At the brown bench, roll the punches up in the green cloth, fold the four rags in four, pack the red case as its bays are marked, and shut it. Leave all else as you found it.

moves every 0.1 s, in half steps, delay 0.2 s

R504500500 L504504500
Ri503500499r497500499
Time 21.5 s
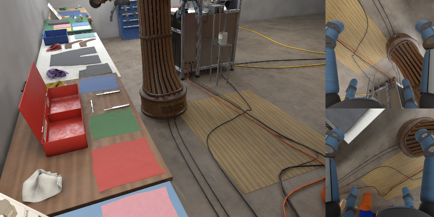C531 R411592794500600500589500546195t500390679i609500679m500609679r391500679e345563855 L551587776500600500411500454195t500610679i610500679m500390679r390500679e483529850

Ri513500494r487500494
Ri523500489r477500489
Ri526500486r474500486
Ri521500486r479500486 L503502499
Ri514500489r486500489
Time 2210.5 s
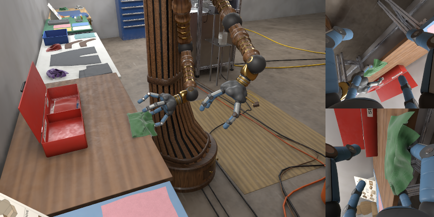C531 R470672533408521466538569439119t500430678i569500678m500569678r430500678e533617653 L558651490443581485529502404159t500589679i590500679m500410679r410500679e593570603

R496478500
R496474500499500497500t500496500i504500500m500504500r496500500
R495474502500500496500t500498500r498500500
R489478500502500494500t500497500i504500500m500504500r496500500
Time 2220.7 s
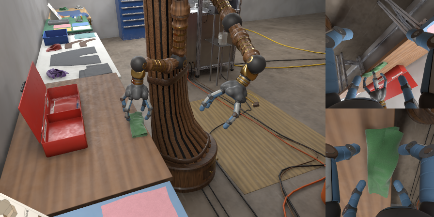C531 R456673535487599495588510453119t500429679i567500679m500568679r432500679e520630624 L558651490443581485529502404159t500589679i590500679m500410679r410500679e594570603

R497498503501502498500t500505500i495500500m500495500r505500500
R494498504501504498500t500505500i495500500m500495500r505500500
R495498502501504498500t500505500i495500500m500495500r505500500
R497498503501504498500t500506500i495500500m500495500r505500500
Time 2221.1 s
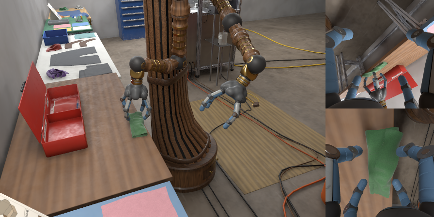C531 R456673535488599496587509451107t500435679i562500679m500562679r438500679e519631622 L558651490443581485529502404159t500589679i590500679m500410679r410500679e594570603

R497498503t500506500i495500500m500495500r505500500
R497498503499502497500t500506500i495500500m500495500r505500500
R497496503499504497500t500506500i495500500m500495500r505500500
R495496502501504498500t500504499i495500499m500495499r505500499
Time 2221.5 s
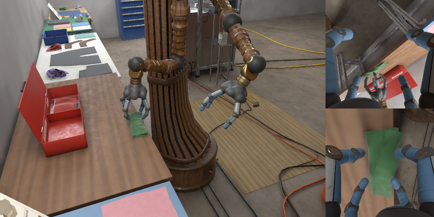C531 R455673535489599497585508449094t500443679i556500679m500556679r444500679e519631620 L558651490443581485529502404159t500589679i590500679m500410679r410500679e594570603

R495498502501504498500t500503500i498500500m500498500r502500500
Rt500506500i495500500m500495500r505500500
R497498503501502498500t500505500
R497498503501504496500t500506500i495500500m500495500r505500500
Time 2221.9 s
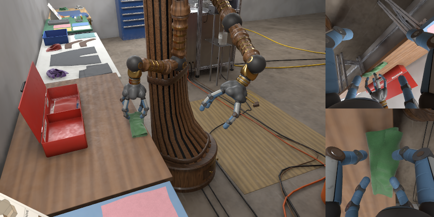C531 R454673535490600497584507446083t500448679i551500679m500551679r449500679e519632619 L558651490443581485529502404159t500589679i590500679m500410679r410500679e594570603

R497498503t500505500i495500500m500495500r505500500
R495498502501502498500t500502499i497500499m500498499r503500499
R495496502501504498500t500506498i491500498m500491498r509500498
R497498503t500504500i496500500m500496500r504500500
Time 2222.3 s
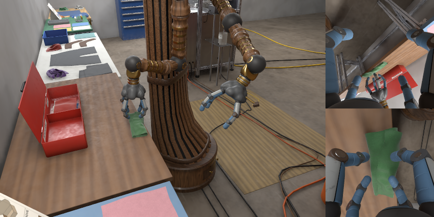C531 R454673536492600498583506445070t500456679i546500679m500546679r454500679e519632617 L558651490443581485529502404159t500589679i590500679m500410679r410500679e594570603

Ri497500501m500497501r503500501
R499498504t500501500i498500500m500498500r502500500
Rt500506498i489500497m500490497r511500497
Rt500499500i500500501m500500501r500500501
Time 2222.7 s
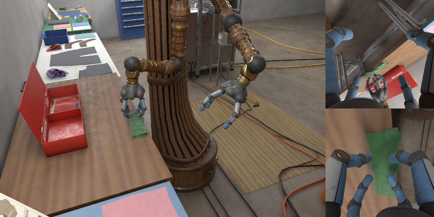C531 R453672536493600499582505443060t500460678i540500678m500540678r460500678e519632616 L558651490443581485529502404159t500589679i590500679m500410679r410500679e594570603

Rt500500501i501500501m500501501r500500501
R499502504499500497500t500500501i500500501m500500501r500500501
R498506506500498496500t500505498i493500497m500493497r507500497
R498506506501496496500t500503500i498500500m500498500r502500500
